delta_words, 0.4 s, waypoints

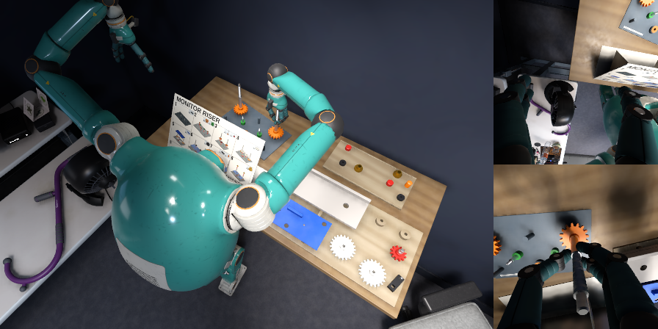R 100 910 801, 4 100 -3, 70 -5 -71, 3, tips 0 -13 145, 12 9 147, -12 5 146. L -430 660 869, 0 100 -1, 88 -1 -48, 126, tips 0 75 145, 12 -74 147, -12 -74 147. Base. Camera 1876, -2 84 54, 100 3 0

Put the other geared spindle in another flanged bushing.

R down 5 near 1 close 3t500514494i500484492m500493497 L right 0 B500500500
